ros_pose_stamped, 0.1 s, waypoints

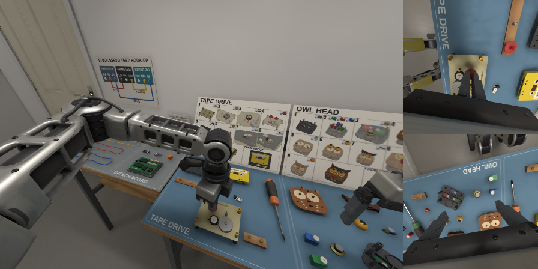R 384 -281 132, 0 0 -100, 0 100 0, 110. L 372 74 59, 0 1 -100, 98 -21 0, 6. Base. Camera 126 28 434, 83 27 -49, 31 -95 0
right_pose: {position: {x: 0.3840, y: -0.2809, z: 0.1323}, orientation: {x: 0.000, y: 1.000, z: 0.000, w: 0.000}}
right_gripper: {position: 0.1100}
left_pose: {position: {x: 0.3718, y: 0.0738, z: 0.0589}, orientation: {x: -0.779, y: -0.627, z: -0.003, w: 0.003}}
left_gripper: {position: 0.0062}
base: {forward: 0.0000, left: 0.0000, turn_left: 0.000}

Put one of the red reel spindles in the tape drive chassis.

right_pose: {position: {x: 0.3832, y: -0.2808, z: 0.1317}, orientation: {x: 0.000, y: 1.000, z: 0.000, w: 0.000}}
left_pose: {position: {x: 0.3719, y: 0.0739, z: 0.0561}, orientation: {x: -0.776, y: -0.630, z: -0.003, w: 0.002}}
left_gripper: {position: 0.0000}
base: {forward: -0.0006, left: 0.0000, turn_left: 0.000}
